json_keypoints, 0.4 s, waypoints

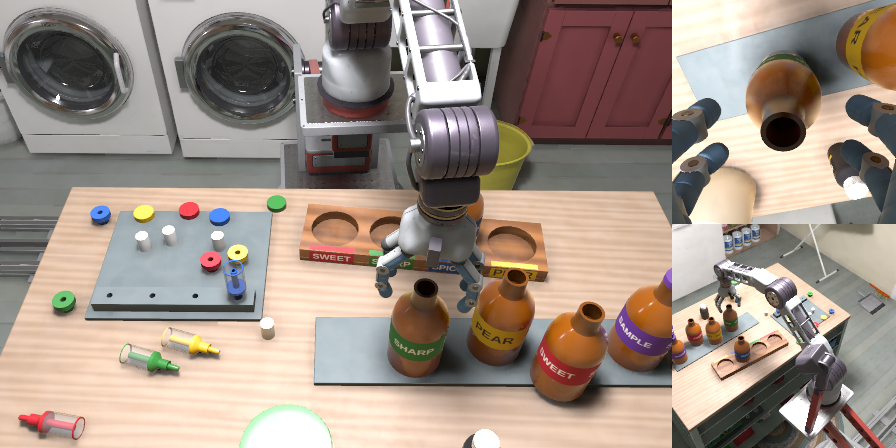R 965 27 190, 0 0 -100, 30 95 0, 87, tips 18 -52 147, 18 51 147, -18 51 147, -18 -52 146. Base. Camera 1468 -141 862, -68 6 -73, 8 100 1
{"arm": {"points": [965.2, 27.3, 310.1, 948.9, -24.1, 190.1, 981.2, 78.3, 190.0], "thumb": [18.5, -51.9, 146.7], "index": [18.4, 51.5, 146.6], "middle": [-18.4, 51.4, 146.6], "ring": [-18.4, -51.8, 146.3]}, "base": [0.0, 0.0, 0.000]}

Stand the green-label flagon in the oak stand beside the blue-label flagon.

{"arm": {"points": [965.0, 27.0, 244.7, 949.9, -22.2, 124.7, 980.6, 75.9, 124.6], "thumb": [18.5, -47.9, 146.7], "index": [18.4, 47.9, 146.6], "middle": [-18.4, 47.9, 146.6], "ring": [-18.4, -47.8, 146.3]}, "base": [0.0, 0.2, 0.000]}
